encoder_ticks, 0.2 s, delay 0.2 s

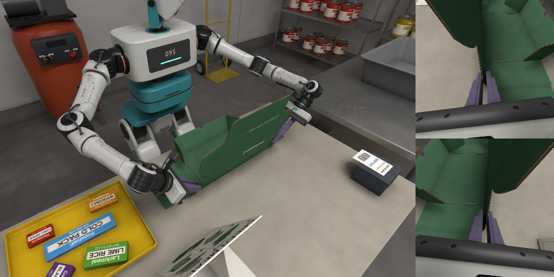R joints 71 44 -73 61 -60 79 -73, 559 -199 47, -4 69 -72, 99 -7 -12, 10. L joints 63 35 -48 51 -79 93 -77, 571 211 47, -8 -69 -72, -99 -1 12, 10. Torso joints 283. Base. Camera 999 -524 734, -58 49 -65, 64 76 1
2855,2545,1221,2746,1361,2948,1218,10,2769,2443,1499,2623,1150,3111,1172,10,283,0,0,2048

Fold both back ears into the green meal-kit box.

2854,2545,1222,2747,1363,2947,1217,0,2766,2444,1501,2629,1153,3109,1174,0,283,0,0,2048
